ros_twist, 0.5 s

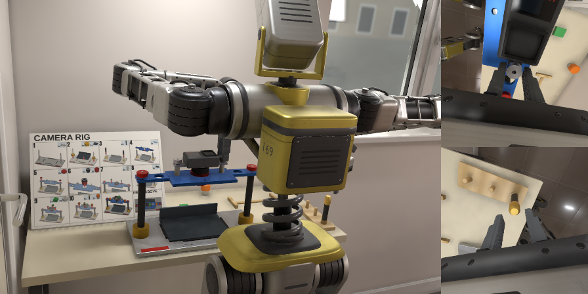R 282 -359 148, 0 0 -100, -87 -50 0, 36. L 336 18 261, 0 0 -100, 100 1 0, 28. Base. Camera -772 477 668, 88 -36 -30, -35 -93 8

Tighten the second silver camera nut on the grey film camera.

right_twist: {linear: {x: 0.000, y: 0.000, z: 0.000}, angular: {x: 0.00, y: 0.00, z: 0.00}}
right_gripper: {position: 0.036}
left_twist: {linear: {x: 0.000, y: 0.000, z: 0.000}, angular: {x: 0.00, y: 0.00, z: 0.73}}
left_gripper: {position: 0.021}
cmd_vel: {linear: {x: 0.000, y: 0.000}, angular: {z: 0.000}}
